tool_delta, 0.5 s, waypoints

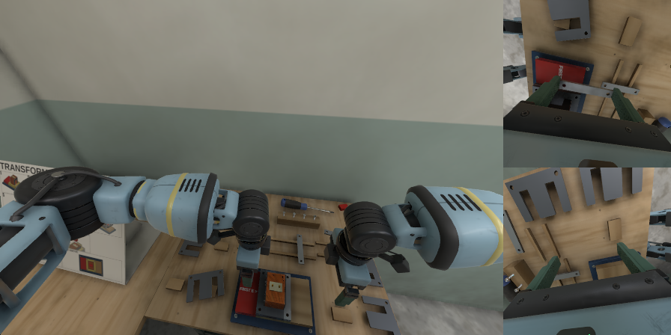R 214 497 191, 1 100 0, -16 0 -99, 106. L -2 496 224, -1 100 1, 15 -1 99, 95. Head 0 38. Camera 564, 0 62 79, 100 0 0

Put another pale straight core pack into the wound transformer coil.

R601451507500500501500 L478446500501500500490
